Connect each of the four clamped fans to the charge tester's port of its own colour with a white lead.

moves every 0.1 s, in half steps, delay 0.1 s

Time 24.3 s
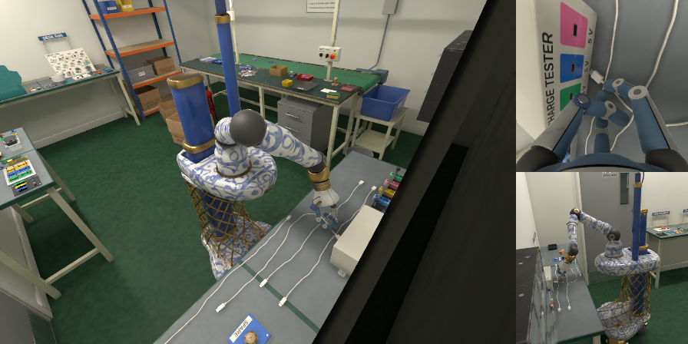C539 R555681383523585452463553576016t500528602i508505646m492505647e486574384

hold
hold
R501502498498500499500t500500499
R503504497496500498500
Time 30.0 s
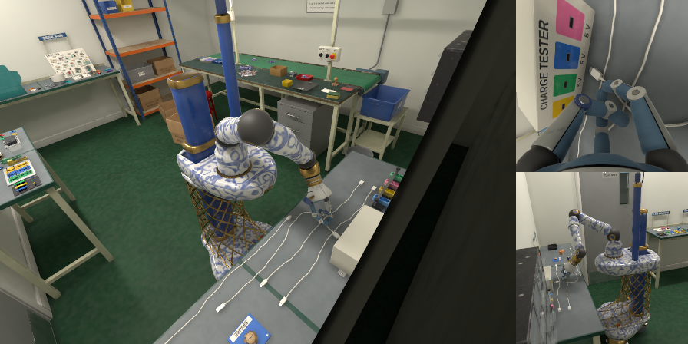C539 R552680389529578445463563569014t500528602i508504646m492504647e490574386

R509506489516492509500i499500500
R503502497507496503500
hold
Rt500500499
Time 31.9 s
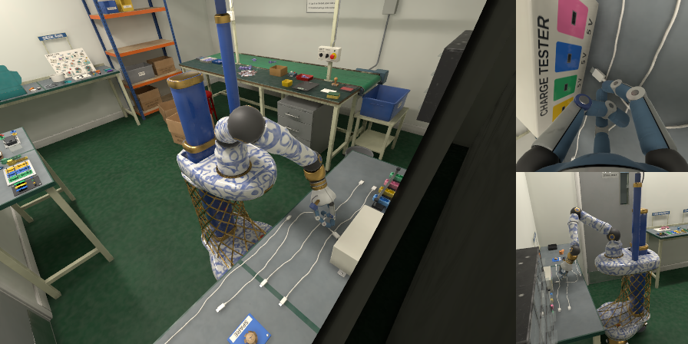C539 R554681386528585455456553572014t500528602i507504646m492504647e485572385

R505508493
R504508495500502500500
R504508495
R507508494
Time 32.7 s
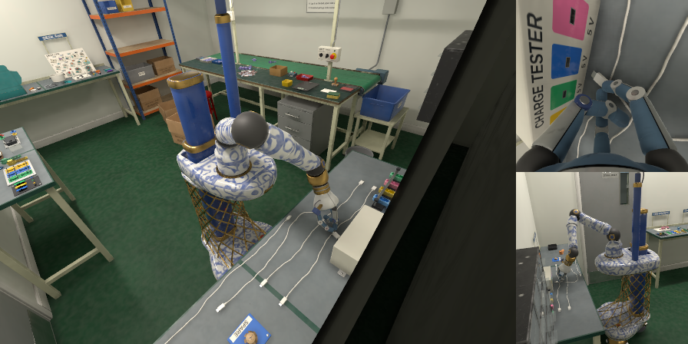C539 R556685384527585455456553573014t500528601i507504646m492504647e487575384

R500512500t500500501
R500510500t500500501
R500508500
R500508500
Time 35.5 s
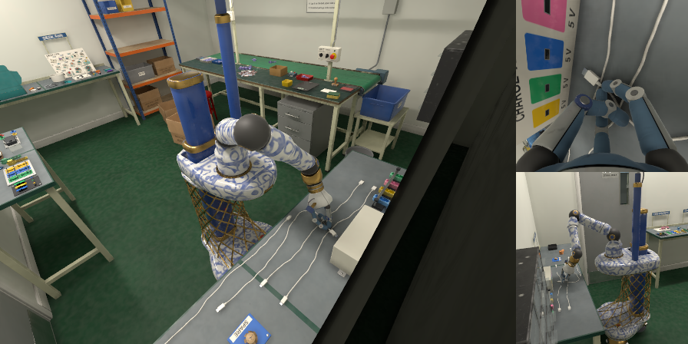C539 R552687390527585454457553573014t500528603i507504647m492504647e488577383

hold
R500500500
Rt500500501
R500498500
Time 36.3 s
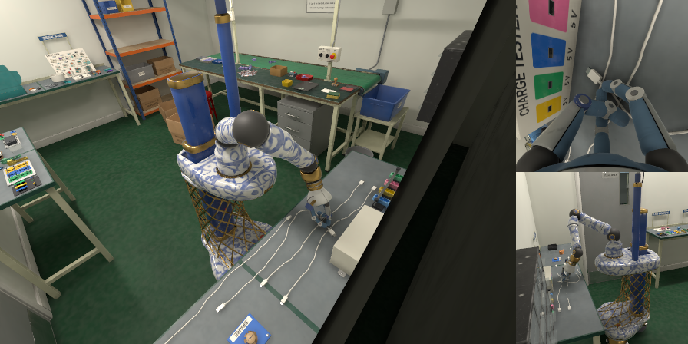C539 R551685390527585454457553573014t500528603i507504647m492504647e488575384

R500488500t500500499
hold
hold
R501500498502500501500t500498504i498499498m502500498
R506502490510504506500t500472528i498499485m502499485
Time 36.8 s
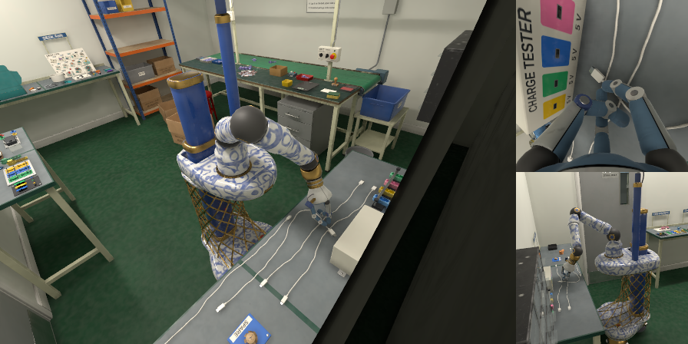C539 R551683390527585454457553573014t500528602i507504647m492504647e487572385

R514508482519508512500t500462530i503502486m497502486
R516518483524508514500t500464520i509506489m491506489
R512526486523506512500t500474508i511508496m489508496
R506518492515502506500t500481506
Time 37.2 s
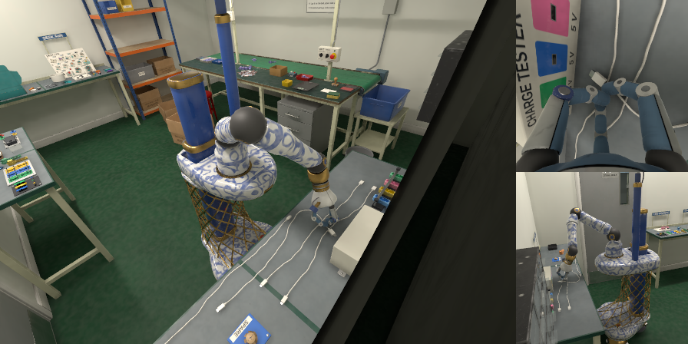C539 R553685388519591463457541580002t500498627i512504635m488504634e486573385

R501506498506500502500t500491502
hold
hold
Rt500503504
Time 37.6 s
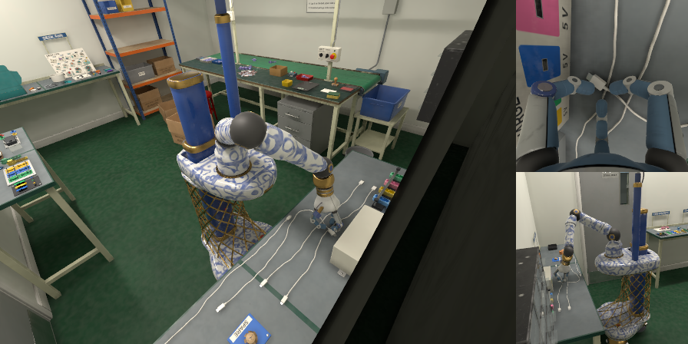C539 R554687387516594469456534583026t500479633i518510633m482510632e486575383

Rt500514506
Rt500520497
Rt500527484
Rt500526481
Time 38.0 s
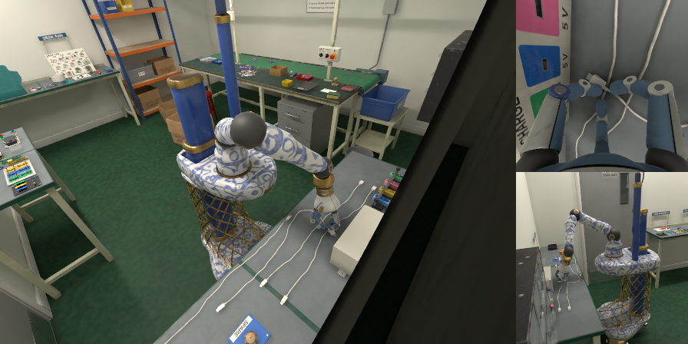C539 R554687387516594469456534583012t500500631i518510633m482510633e486575383

Rt500523478
Rt500519479
hold
hold
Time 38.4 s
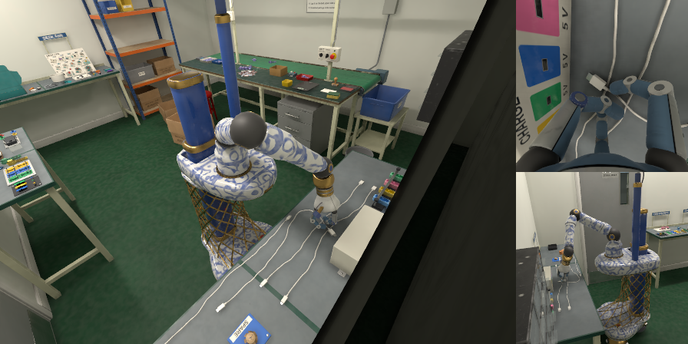C539 R554687387516594469456534583030t500527605i518510633m482510633e486575383

R501502498
R502506496
R502510496
R502510496
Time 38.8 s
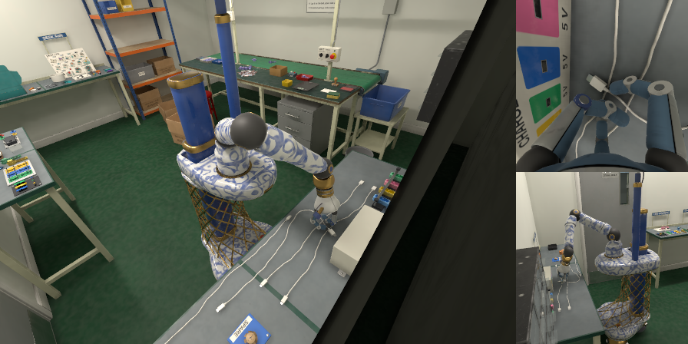C539 R554688386516594469456534583031t500529602i518510633m482510633e486576383

R501510498
R500512500
R500512500
R500508500
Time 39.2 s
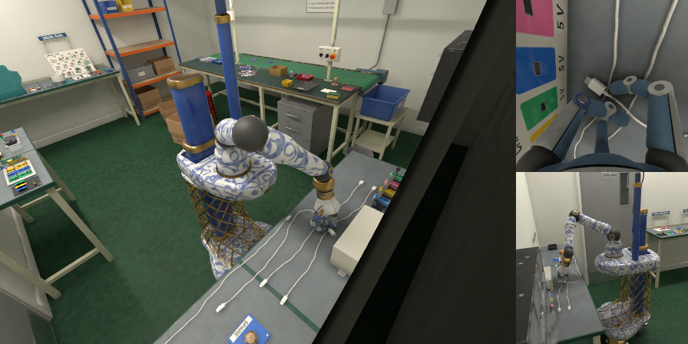C539 R554691386516594469456534583031t500529602i518510633m482509632e488578382

R500498500
hold
hold
hold
hold
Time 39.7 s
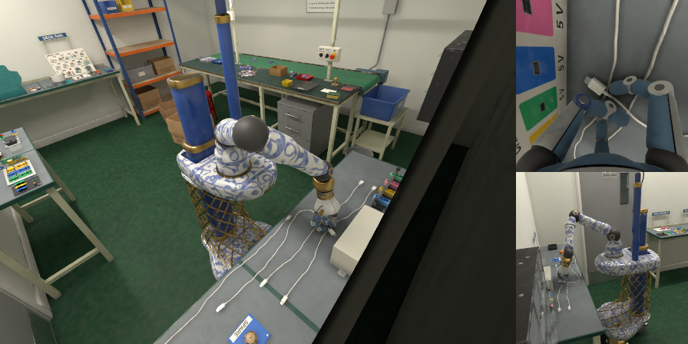C539 R554691386516594469456534583031t500529602i518510632m482510632e487578382

hold
hold
R498498499
hold
hold
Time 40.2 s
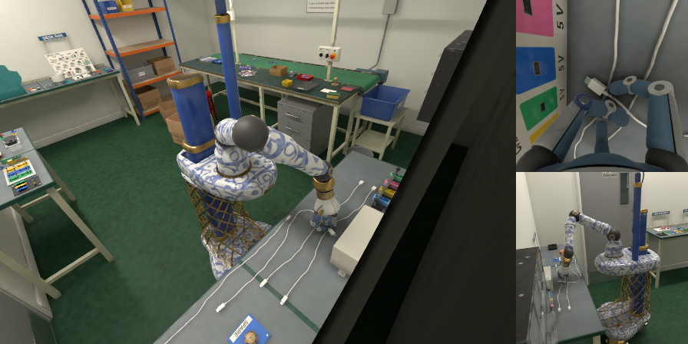C539 R554690386516594469456534583031t500528602i518510632m482510632e487578382

hold
Ri490495502m510495502
hold
Ri489494500m511494500
Ri488492496m513493496
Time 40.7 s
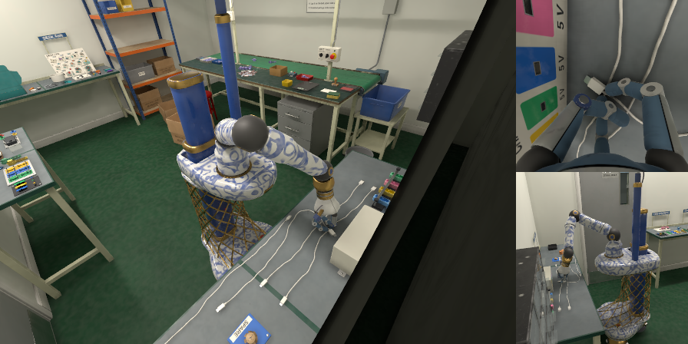C539 R554690386516594469456534583018t500529602i509506634m490505634e487578382

Ri487492494m513493494
Ri486493492m514494493
Rt500500499i485495491m516496491
hold
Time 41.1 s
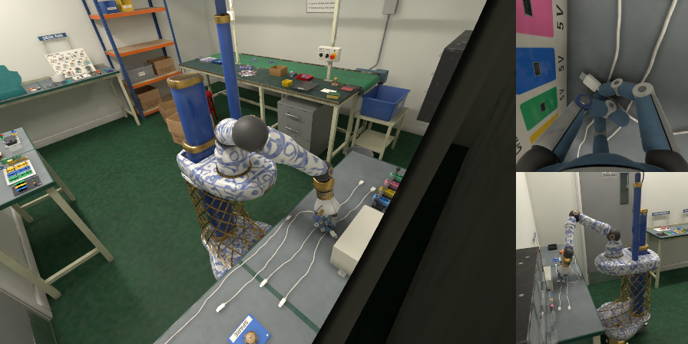C539 R554690386516594469456534583012t500529602i507500635m493499635e487578382

hold
R497480503502494501500t500500501i485498490m515499490
R491458505504488502500
R480442507504478502500
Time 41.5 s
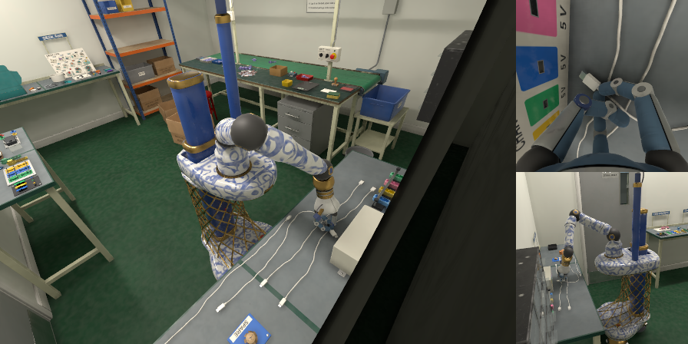C539 R553686387516594471453533582012t500529602i507499635m493499635e485574383

R471438507505472504500
R462456508505474504500
R459478505505476504500
R477498488503480503500
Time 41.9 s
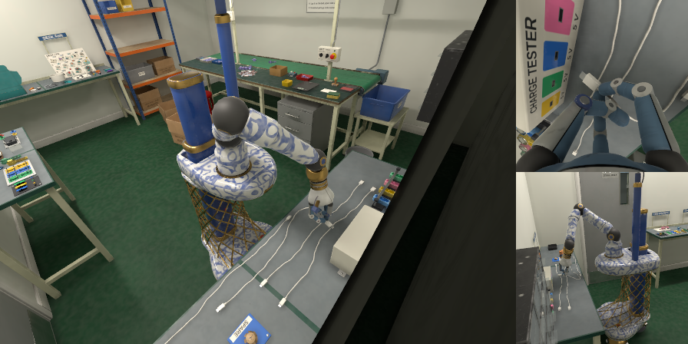C539 R547677388519595476439530574012t500528603i507499635m493499635e476566386

R503508473503484503500e482520482
R519512469503486503500
R522510472504488502500
R516506483
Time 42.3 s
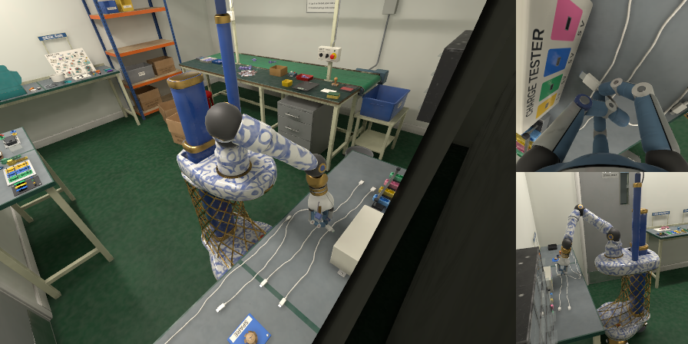C539 R548679383519596481429527566012t500529602i507499635m493499635e472570383

R507502494500498500500
hold
hold
R504500495498496490500
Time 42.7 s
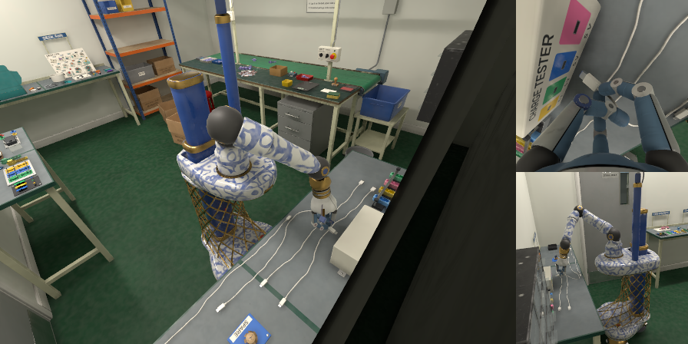C539 R549679382519596482429527565012t500529602i507499635m493499635e472570383

R509502489497492481500
R511500485498488480500
R510500487497488481500
R508500490499494487500
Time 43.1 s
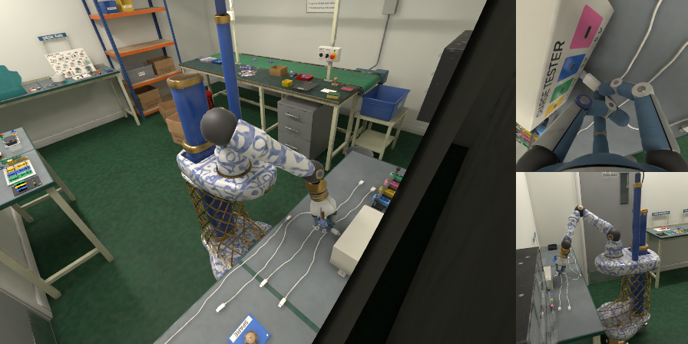C539 R551680379533593482428537559012t500529603i507499635m493499635e467571382

R507500494
R504500495
hold
hold
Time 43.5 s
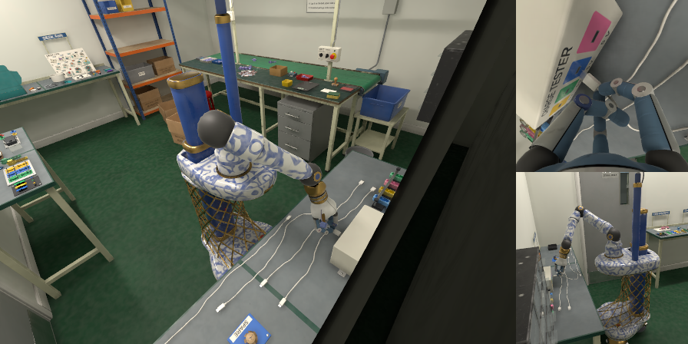C539 R552680378535592482429539559012t500529602i507499635m493499635e466572381

hold
R503500499
R505500498
R506500496
R505500493
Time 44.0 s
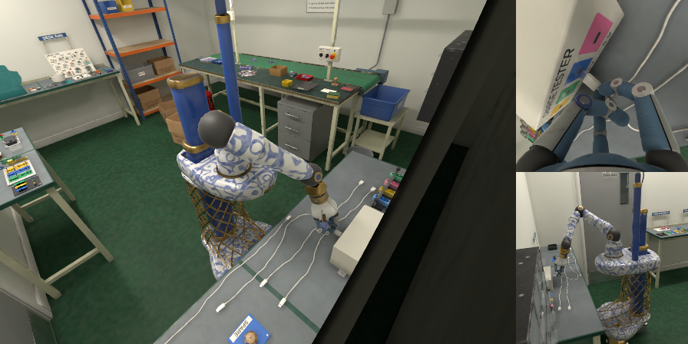C539 R553680378535592482429539558012t500529603i507499635m493499635e467572381

R505498493
R507498494498500499500
R508498492493500495500
R508498492489500489500
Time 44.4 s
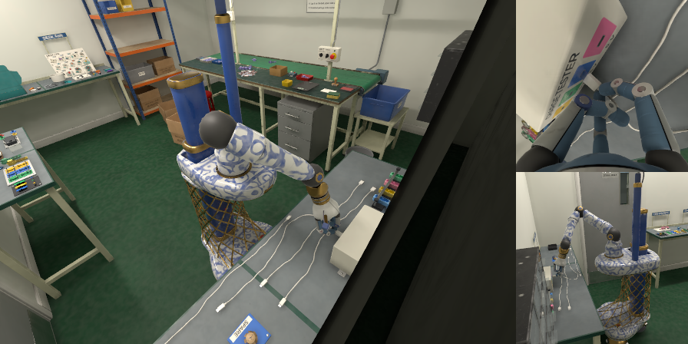C539 R554680377536591480429541558012t500529602i507501636m493500636e468572381

R505498493485500483500
R506498492481500479500
R508498492481500479500
R510496491483500482500
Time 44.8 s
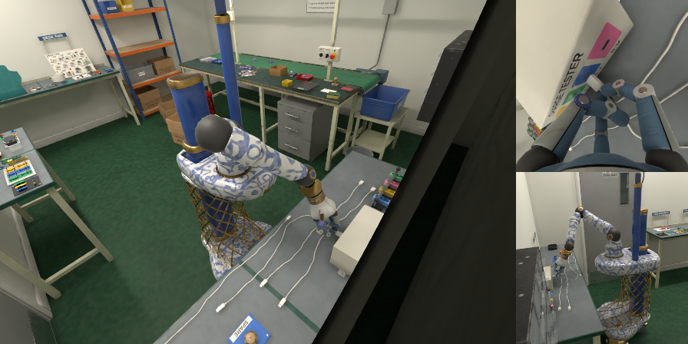C539 R555679376546584472434554553013t500528603i507503636m493503636e465574379

R509496493490500487500t500500499m515494489
Ri486492489
hold
R508500492498500499500m514493490
